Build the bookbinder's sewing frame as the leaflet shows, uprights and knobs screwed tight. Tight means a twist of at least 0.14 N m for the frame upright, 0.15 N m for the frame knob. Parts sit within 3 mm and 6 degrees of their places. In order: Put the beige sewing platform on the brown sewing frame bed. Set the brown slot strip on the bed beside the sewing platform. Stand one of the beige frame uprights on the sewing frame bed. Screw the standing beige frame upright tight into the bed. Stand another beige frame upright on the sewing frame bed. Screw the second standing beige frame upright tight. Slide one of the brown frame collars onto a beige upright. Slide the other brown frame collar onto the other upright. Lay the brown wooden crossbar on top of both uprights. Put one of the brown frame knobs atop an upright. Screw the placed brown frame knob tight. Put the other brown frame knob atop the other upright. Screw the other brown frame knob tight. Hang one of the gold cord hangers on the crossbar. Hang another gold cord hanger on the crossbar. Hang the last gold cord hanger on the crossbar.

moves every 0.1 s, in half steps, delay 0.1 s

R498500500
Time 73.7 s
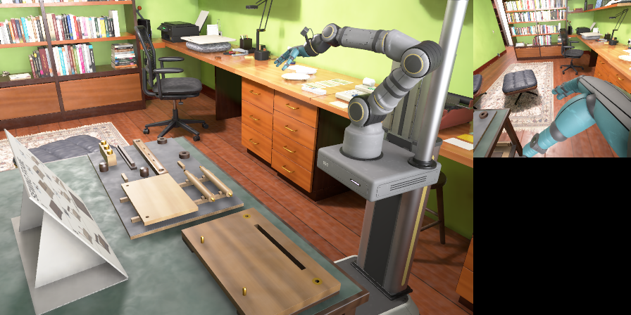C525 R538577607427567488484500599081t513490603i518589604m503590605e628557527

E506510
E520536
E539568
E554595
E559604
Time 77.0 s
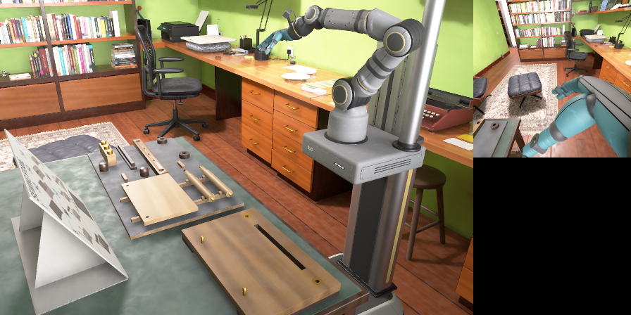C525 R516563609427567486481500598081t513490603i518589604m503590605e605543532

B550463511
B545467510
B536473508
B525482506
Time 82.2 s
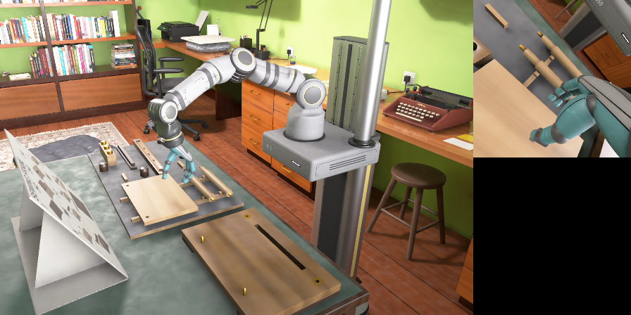C525 R452643507466592481581539544052t513507605i518572606m503571605e499568557

hold
hold
hold
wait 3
R499498502
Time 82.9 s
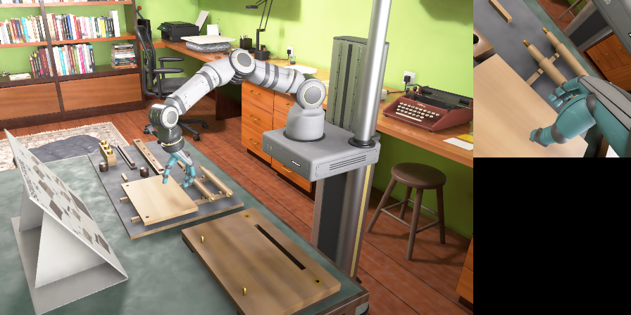C525 R452644508466592481581539545052t513507605i518572606m503571605e499568557

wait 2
R497510501
R498520499500498500500
R498530499
R500532500499498502500t500502500i500498500m500498500
R502528501498500505500t500504500
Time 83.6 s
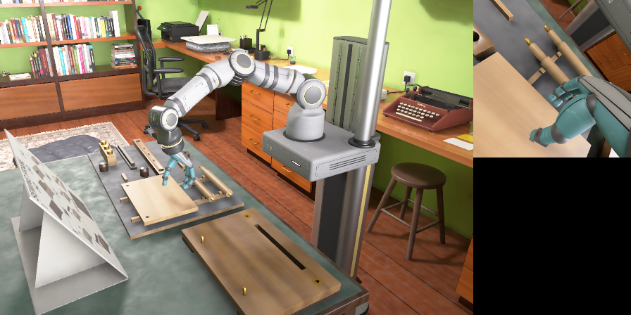C525 R452646507466592481580539545052t513507605i518572606m503571605e499569557

R505520502493500510500t501514498i500491499m500495499
R505512504490500518500t500503500i500497500m500497500
R503506503485500524500t500506500i500496500
R503502503484500528500t501514497i500490498m500495499
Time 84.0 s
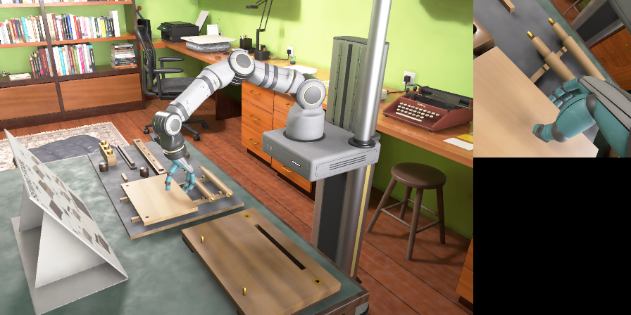C525 R452650508461589478578545544040t513515604i518567605m503568605e499567560

R501500503482500531500t501520496i499486498m500493499
R504498502482500531500t502526491i499481496m500491498
R504498502483500530500t499490502i500502501m500499501
R502496501483500530500i501507502
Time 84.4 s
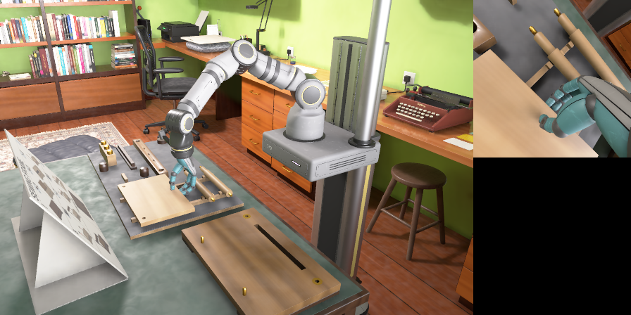C525 R452650508447579470569561539008t514536599i517553603m504560604e502559564

R502494501483500530500i501511502
R501494503486500522500i500504500
hold
Ri500499500
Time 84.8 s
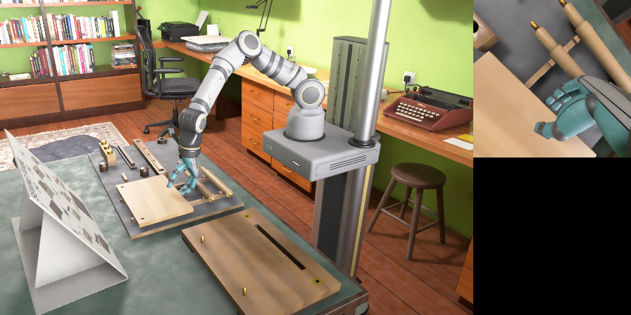C525 R452649507437569465560573534033t513517604i518563605m503562605e505554566

Rt500505500i500498500m500497500
R500500500i500495500m500495500
Rt500505500m500495500
Rt500504500i500495500m500498500
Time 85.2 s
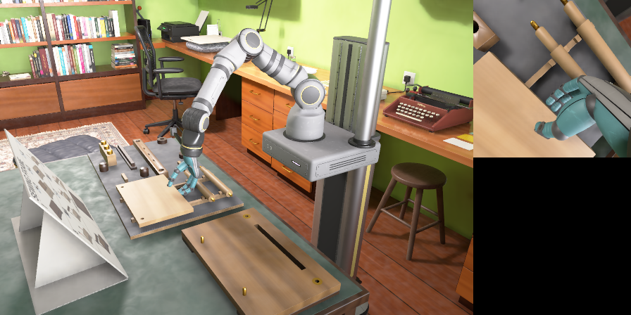C525 R452649508435567463558574533027t513520604i518560605m503560605e505553566

Rt500504500i500496500m500501500
Rt500504500i500495500
Rt500504500i500501500
Rt500504500i500501500
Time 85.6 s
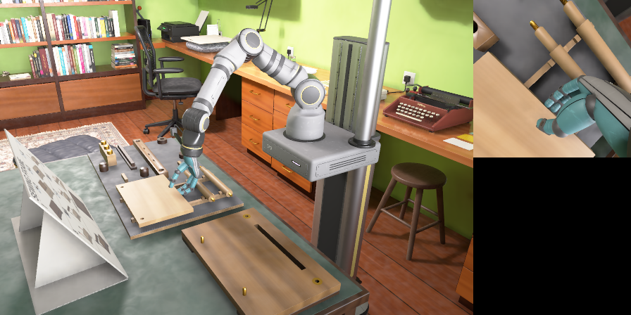C525 R452649508435567463558574533022t513524604i518557605m503560605e505553566

Rt500504500
Rt500504500
Rt500504500
Rt500504500
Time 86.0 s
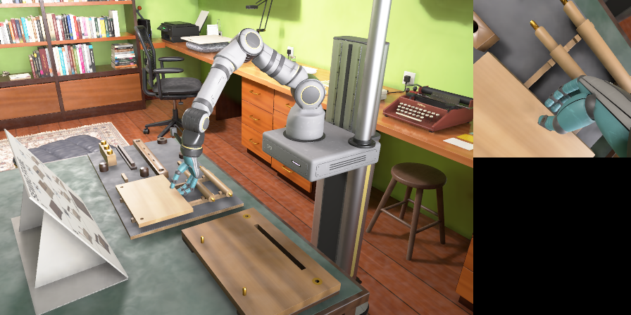C525 R452649507435567463558574533017t513529605i518558605m503560605e505553566

Rt499504500
Rt499504500
Rt500504500
Rt500503498i500497499m500498499
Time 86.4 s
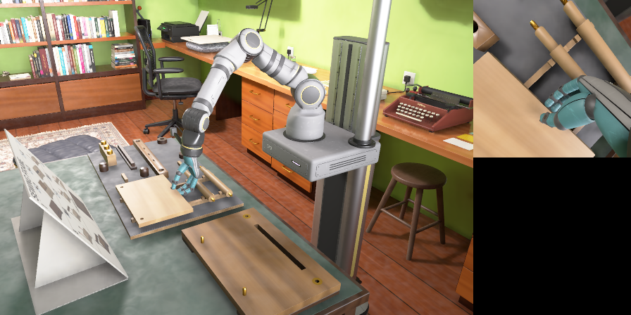C525 R452649507435567463558574533012t513535605i518558605m503560605e505553566

Rt501505498i500495499m500497499
Rt501505498i500494499m500496499
Rt500503499
hold
hold
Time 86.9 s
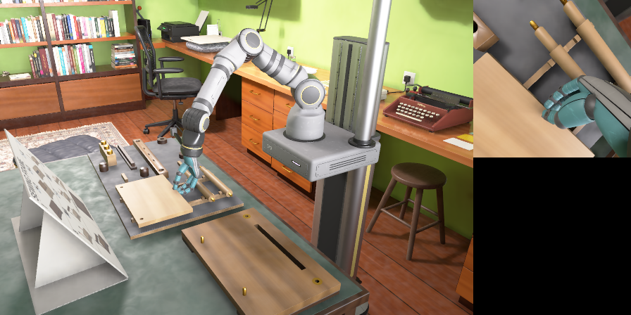C525 R452649508435567463558574533002t513540602i518553605m504556604e505553566

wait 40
R499490502496500509500
R499480502491500516500
R501472503485500529500
R501468503480500537500
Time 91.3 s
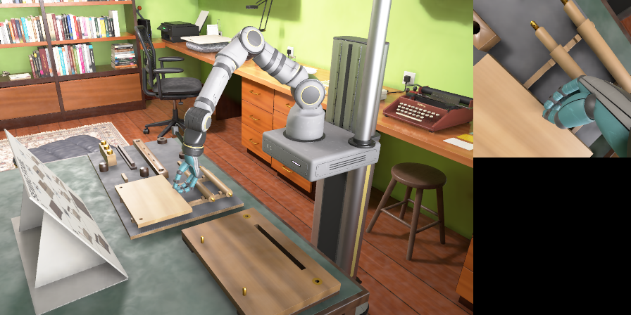C525 R452646508431561461553579530002t513540602i518553605m504556604e508550567

R504466502476500544500
R504468502474500543500t500501500i500499500e576442450
R505472502477498538500t500495502i500501501m500500501e570454445
R507480503481498529500t500497502i500498501m500497501
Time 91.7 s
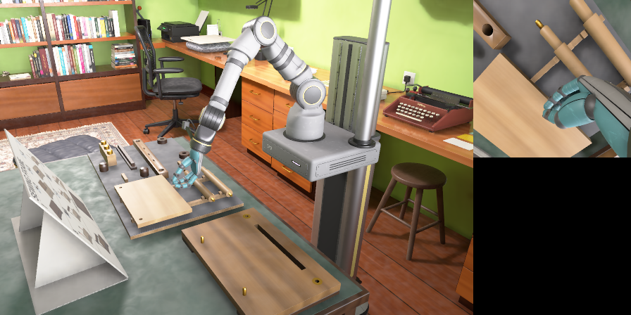C525 R452641508420541456535591521001t513540602i518552604m504556604e515543563

R507486503483498523500i500497501
R505490502483500523500i500495500m500495500
R502486501480500531500i500494500m500495500
R499480497477500538500i500494500m500495500
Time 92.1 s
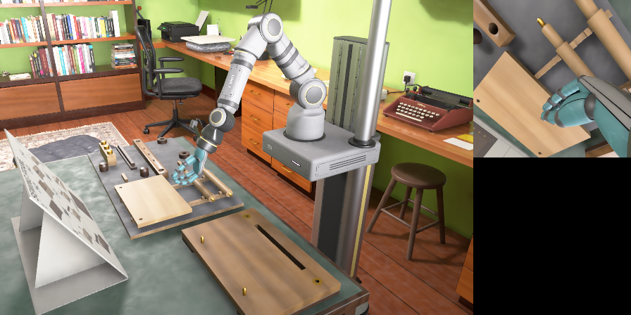C525 R452639508415523453520597512000t513537604i518548606m504551605e518541563

R500476496474500543500i500494500m500495500
R500474496472498544500m500495500
R500476496475498537500t500501500m500495500
R501482498481498529500t500505498i499494498m500498499
